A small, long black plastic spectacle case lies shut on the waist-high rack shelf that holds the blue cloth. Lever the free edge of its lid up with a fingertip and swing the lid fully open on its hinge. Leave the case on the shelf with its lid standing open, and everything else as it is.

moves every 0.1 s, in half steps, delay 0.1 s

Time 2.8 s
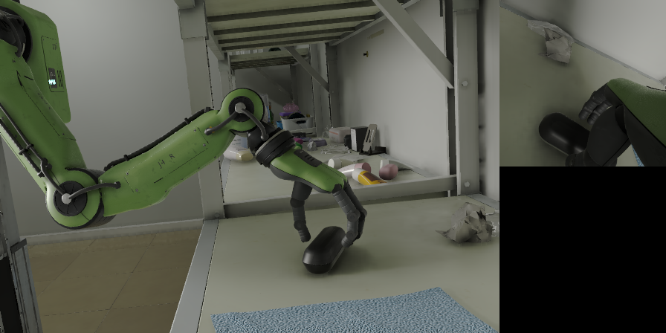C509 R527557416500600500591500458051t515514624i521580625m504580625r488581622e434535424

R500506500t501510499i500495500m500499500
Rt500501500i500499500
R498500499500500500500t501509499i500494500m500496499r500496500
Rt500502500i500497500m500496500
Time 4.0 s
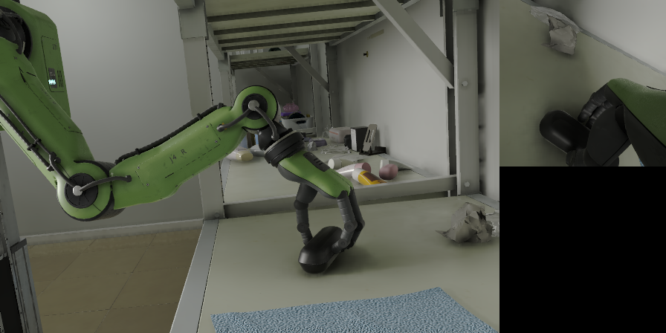C509 R527558415493600501591507458041t516517624i521576625m504570625r487567622e438533425

Rt500517498i500491499m500497499
Rt502532492i499483496m500493497r500498499
Rt503541486i499478494m500489496r500496498
R497500501496496492500t503538486m501487495r501493498
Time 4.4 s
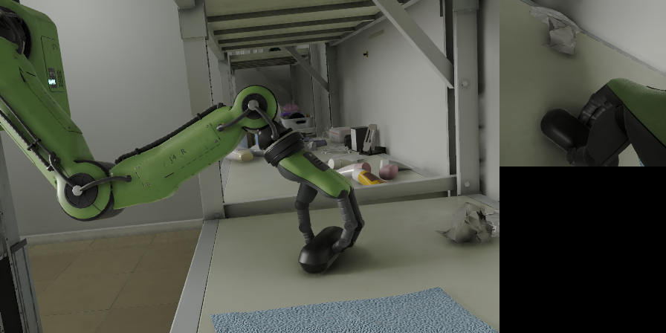C509 R527558415493600501591507458035t516521624i521571625m504570625r487569622e438533425

R491498501492490480500t503539485i500478493m501484494r501492498
R485496501489486473500t502538485r501493498
R482498502487484470500
R484498503488484468500m501485495
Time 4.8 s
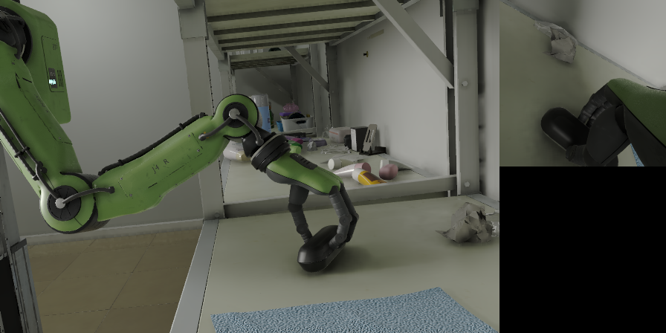C509 R525557416508600495593491465033t518522624i521571625m504569625r488566621e431537424

R487500502491486467500
R487502502491486467500
R484502503493486468500t499539485r500495499
R484504503493486468500
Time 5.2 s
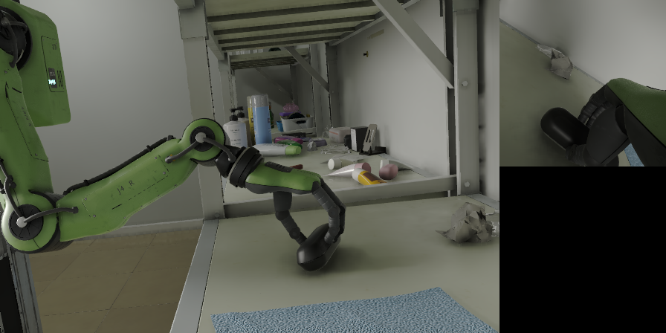C509 R523556416532594490591467477033t519522624i521571625m504569625r488566621e417542420

R485504501493484468500
R485506501495484466500
R485508501495482466500t498539485i499479494
R487508502497482467500
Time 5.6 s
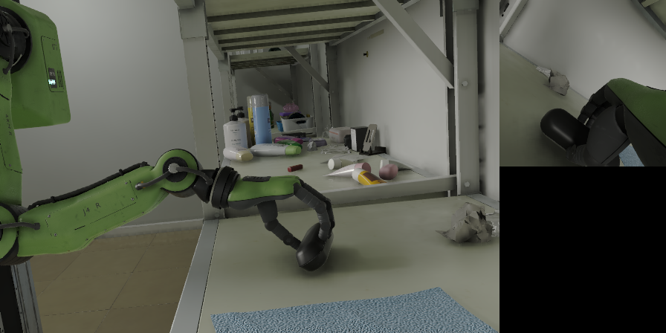C509 R520556416554584491583445489033t518522624i521571625m504569625r488567621e404545416

R487508500500482466500
R487510500500482466500
R485512499501482467500
R485514499503486475500
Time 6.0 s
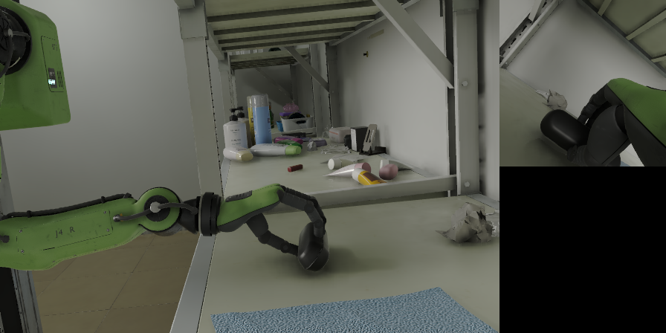C509 R519557416574568498568426501033t516522624i520571625m504570626r487568622e395544411

R485518499502492488500
R484520498501496498500
R482520496t500538485m500483493
R482520496501498504500
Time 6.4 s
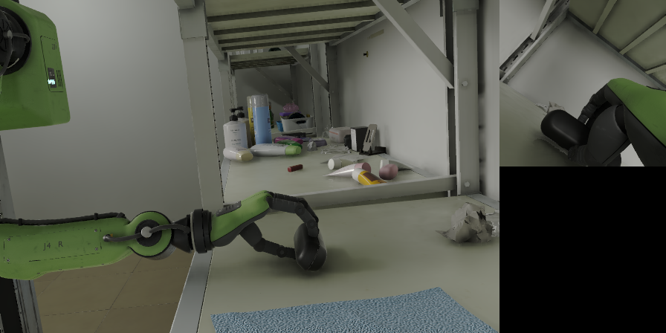C509 R516557417580560503560420504033t515523624i520572625m504571626r487569622e391543410

R481520495
R483516494502502513500
R489510496501510526500
R494506498500516534500
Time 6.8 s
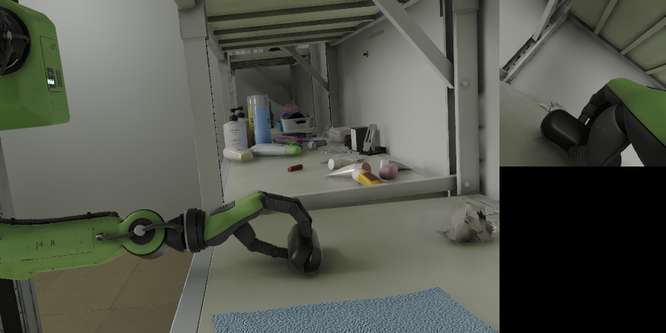C509 R514557417576565502565424503033t515523624i520571625m503571625r487569622e389543408

R496504499502518537500
R496504501502520535500
R497502501502520535500
R499502502504520536500
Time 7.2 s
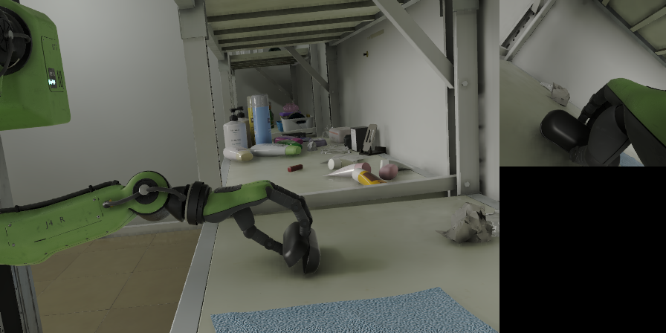C509 R513556417562578494578438495033t513523624i520571625m503571625r487570622e391543410

R501502503505520534500
R501504503505514527500
hold
Rt504538486
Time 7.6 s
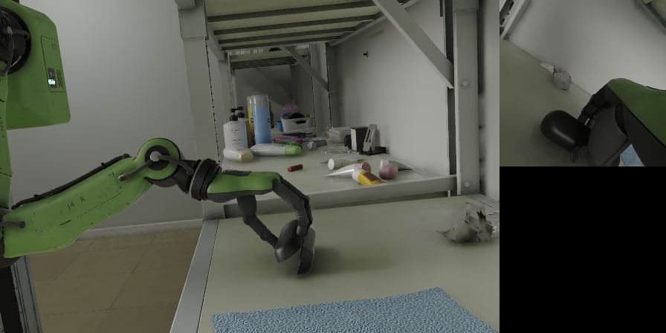C509 R512555418545589490587454485034t513522624i520571625m503571625r487570622e399545414

R501510496501502504500
hold
hold
R508504496502506511500t505538485
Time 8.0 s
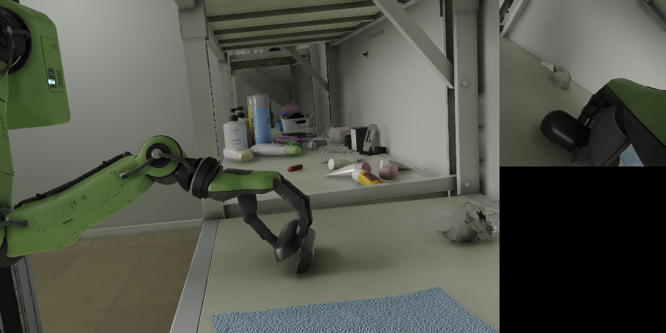C509 R512555418545589490588454485034t513522624i520570625m503571625r487569622e400545415

R521494495504514523500
R529488496506518530500
R529486498508516531500
R523488500509516529500
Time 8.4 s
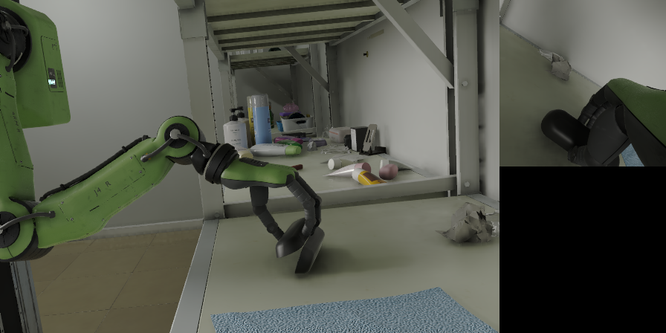C509 R516553417529595490592469475033t515522624i520570625m503570625r487568622e410544418

R520488499509514529500
R520490497509514529500
R522492497511514529500
R524496498511514527500
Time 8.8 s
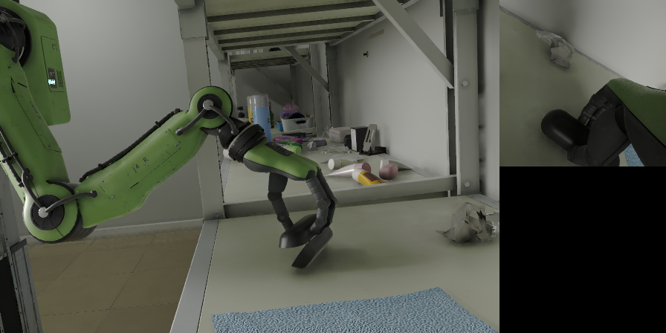C509 R519552417507600495593491464033t516522624i520570625m503569625r487567622e425540422

R525496496511514527500
R523498496511516527500
R523498496514518526500
R516502497510516519500
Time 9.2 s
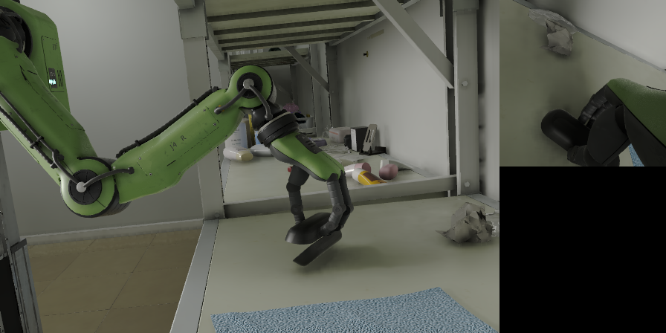C509 R524551417487599505588514454033t516522624i520570625m503569625r487567622e440531425

R507502498t501538486i500481494m502485494
R499504497t500519496i500491498m501493498r500497499
Rt500499500i500501500m499500500r500501500
R498500499t500498500i500502500m499502500r500502500
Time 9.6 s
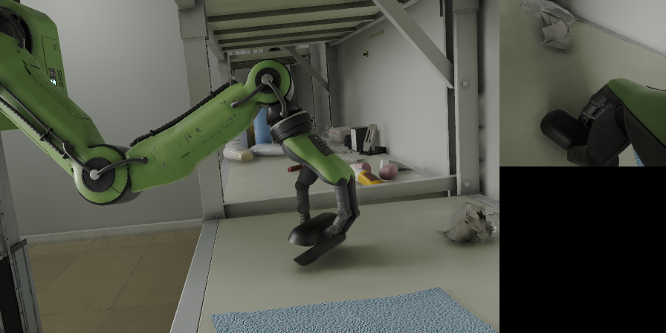C509 R525552417481598509584521450035t516520625i520571625m503570625r487568622e445527425

Rt500498500i500503500m499503500r500503500
Rt500497500i500503500m500504500r500504500
Rt500492500i500508500m500508500r500511500
Rt500486500i500516501m501515500r500517500
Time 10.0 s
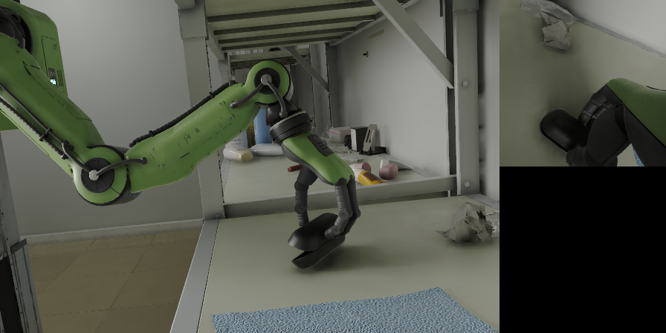C509 R525552417481598509584521450042t516517625i520574625m503574626r487571622e445527425

Rt499483500i501520501m501518500r501517500
Rt499488500i501514500r500515499
Ri501505499
hold
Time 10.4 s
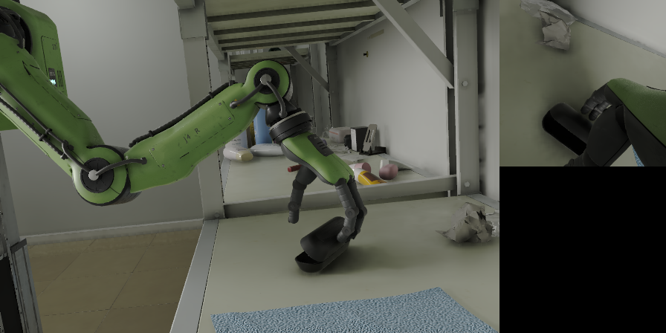C509 R525552417482598509584520450078t515500625i521594626m504592626r487593621e445527425

Ri500499500r500501500
R502500501
R503500499
R505500498
R505500498499498497500
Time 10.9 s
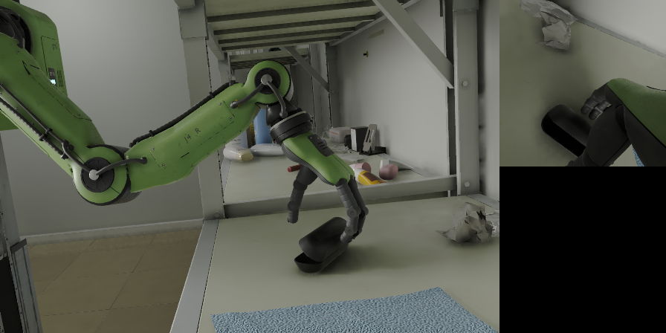C509 R525552416481598509584521450078t515500625i521593626m504593626r487594621e445527425

R508498496498498495500
R508498495496498492500
R508498495496498488500
R508498495495496485500
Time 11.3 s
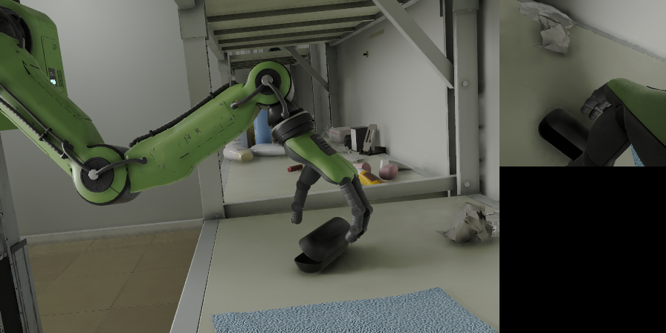C509 R527552415485599507586517451078t515500625i521593626m504593626r487594621e445527425

R506498496494494481500
R503494497492494476500
R498490499491492471500
R496488501493492468500
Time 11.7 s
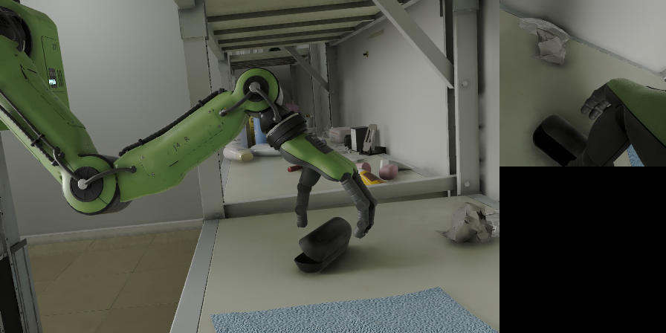C509 R529551414498600503589503454078t515500625i521593626m504593626r487594621e440531424

R493490502496496475500
R497496503498498489500
hold
R502502501500500500500
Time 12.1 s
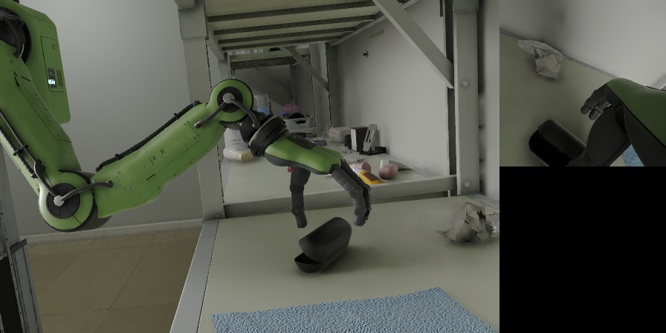C509 R528549414515599499589486458078t515500625i521593626m504593626r487594621e432536422

R500500500
hold
R499498504498496495500
R498498506491488484500
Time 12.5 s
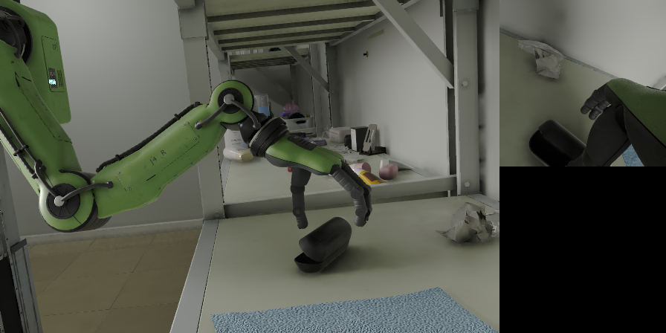C509 R529549414515599499589486458078t515500625i521593626m504593626r487594621e432536422

R495498507487484476500
R495496509488484474500
R493496508488484474500
R492498510488484474500
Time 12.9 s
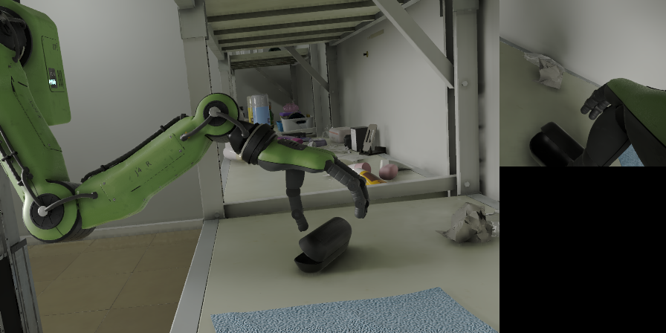C509 R529548415530595494590470468078t515500625i521593626m504593626r487594621e425540421

R492498510486484474500
R490496511488484474500
R488498510488484474500
R488498510486484474500
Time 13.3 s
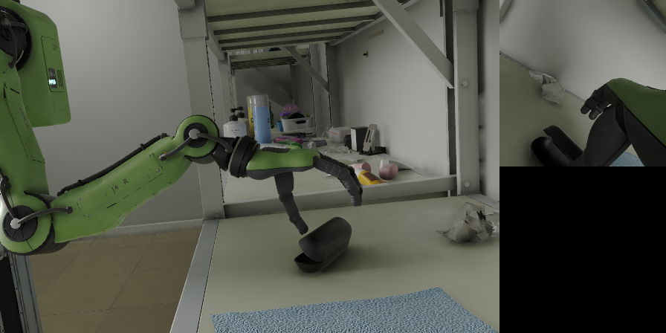C509 R527547417548587490585451483078t515500625i521593626m504593626r487594621e414543419

R496504505488484474500
R506516496491486471500
R517526487496490477500
R524530481
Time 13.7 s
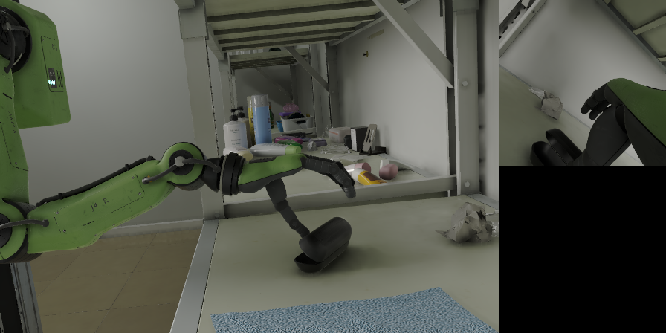C509 R527548418565575490575434497078t515500625i521593626m504593626r487594621e406544416

R526526482499502497500
R522526487t500498500i500502500m500502500r500502500
R518516492502504507500
R516512491506510519500t501496500m500502500
